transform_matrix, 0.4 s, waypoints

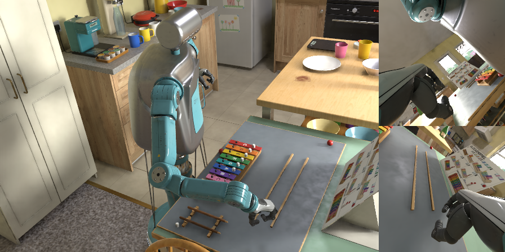R 429 -510 65, 0 0 -100, 88 48 0, 13, tips 17 27 107, 17 67 108, 7 43 74. L 159 321 182, 59 -49 -64, -49 41 -77, 19, tips 16 -23 106, 17 -71 108, 7 -44 74. Base. Camera 417 -1447 1098, -19 82 -54, 98 16 -9
right matrix: -0.481 0.877 -0.002 0.429 0.877 0.481 0.004 -0.510 0.004 0.000 -1.000 0.065; gripper: 0.013; thumb: 0.017 0.027 0.107; index: 0.017 0.067 0.108; middle: 0.007 0.043 0.074
left matrix: -0.641 -0.493 0.589 0.159 -0.768 0.414 -0.489 0.321 -0.003 -0.765 -0.644 0.182; gripper: 0.019; thumb: 0.016 -0.023 0.106; index: 0.017 -0.071 0.108; middle: 0.007 -0.044 0.074
base: 0.000 0.000 0.000

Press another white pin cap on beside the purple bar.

right matrix: 0.025 1.000 -0.003 0.472 1.000 -0.025 -0.002 -0.614 -0.002 -0.003 -1.000 0.060; gripper: 0.012; middle: 0.007 0.043 0.075
left matrix: -0.640 -0.493 0.588 0.159 -0.768 0.414 -0.489 0.321 -0.002 -0.765 -0.644 0.182; gripper: 0.020
